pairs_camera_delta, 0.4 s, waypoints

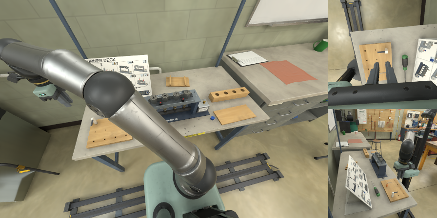R -436 -30 507, 0 61 80, -21 -78 59, 15. Base. Camera 634, 0 -60 -80

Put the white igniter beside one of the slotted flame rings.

position x=+1 y=+0 z=-1 rotation rx=+0.0 ry=-0.1 rz=+0.1 | base forward=+0 left=+39 turn_left=+0.0
